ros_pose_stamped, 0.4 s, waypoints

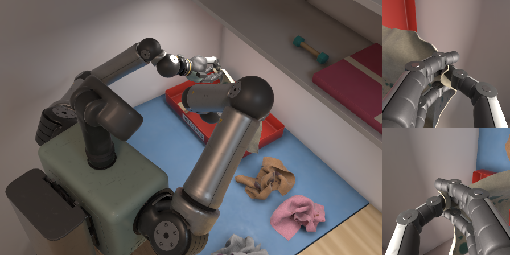R 626 -65 340, 86 -19 -48, -47 11 -88, 0, tips 0 -3 144, 23 -6 144, 0 11 150, -23 -6 143. L 683 174 342, 86 -19 -48, 46 -10 88, 0, tips 0 5 144, 23 8 143, 0 -9 149, -23 7 143. Base. Camera -284 -606 1349, 50 47 -73, 69 -73 1
right_pose: {position: {x: 0.6261, y: -0.0651, z: 0.3399}, orientation: {x: -0.538, y: 0.672, z: -0.394, w: 0.320}}
right_gripper: {position: 0.0000}
right_thumb: {thumb_x: 0.0000, thumb_y: -0.0035, thumb_z: 0.1435}
right_index: {index_x: 0.0230, index_y: -0.0062, index_z: 0.1435}
right_middle: {middle_x: 0.0000, middle_y: 0.0105, middle_z: 0.1503}
right_ring: {ring_x: -0.0230, ring_y: -0.0065, ring_z: 0.1433}
left_pose: {position: {x: 0.6830, y: 0.1739, z: 0.3421}, orientation: {x: 0.670, y: 0.538, z: 0.321, w: 0.399}}
left_gripper: {position: 0.0000}
left_thumb: {thumb_x: 0.0000, thumb_y: 0.0050, thumb_z: 0.1436}
left_index: {index_x: 0.0230, index_y: 0.0077, index_z: 0.1431}
left_middle: {middle_x: 0.0000, middle_y: -0.0092, middle_z: 0.1492}
left_ring: {ring_x: -0.0230, ring_y: 0.0071, ring_z: 0.1432}
base: {forward: 0.0000, left: 0.0000, turn_left: 0.000}

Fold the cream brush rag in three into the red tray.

right_pose: {position: {x: 0.6260, y: -0.0653, z: 0.3391}, orientation: {x: -0.538, y: 0.672, z: -0.395, w: 0.320}}
right_gripper: {position: 0.0004}
right_thumb: {thumb_x: 0.0000, thumb_y: 0.0086, thumb_z: 0.1376}
right_index: {index_x: 0.0230, index_y: -0.0073, index_z: 0.1429}
right_middle: {middle_x: 0.0000, middle_y: -0.0070, middle_z: 0.1429}
right_ring: {ring_x: -0.0230, ring_y: -0.0061, ring_z: 0.1432}
left_pose: {position: {x: 0.6830, y: 0.1739, z: 0.3419}, orientation: {x: 0.670, y: 0.538, z: 0.321, w: 0.398}}
left_thumb: {thumb_x: 0.0000, thumb_y: -0.0070, thumb_z: 0.1371}
left_index: {index_x: 0.0230, index_y: 0.0079, index_z: 0.1431}
left_middle: {middle_x: 0.0000, middle_y: 0.0071, middle_z: 0.1423}
left_ring: {ring_x: -0.0230, ring_y: 0.0070, ring_z: 0.1431}
